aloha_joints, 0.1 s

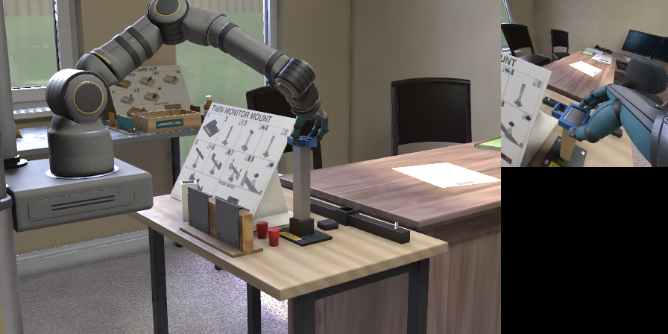R joints -6 51 -56 92 95 78 -70, 536 -136 237, 0 53 -84, 100 1 1, 36, tips 12 14 105, 20 63 105, 5 63 105. Torso joints 588. Base. Camera -382 -1373 514, 52 83 -22, 85 -53 -2
[-0.107, 0.889, -0.979, 1.607, 1.660, 1.360, -1.216, 0.45, 0.012, 0.014, 0.105, 0.020, 0.063, 0.105, 0.005, 0.063, 0.105, 0.588, 0.000, 0.000, 0.000]

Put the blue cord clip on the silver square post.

[-0.084, 0.934, -0.936, 1.613, 1.699, 1.338, -1.267, 0.26, 0.015, 0.044, 0.095, 0.019, 0.049, 0.102, 0.005, 0.048, 0.100, 0.588, 0.000, 0.000, 0.000]
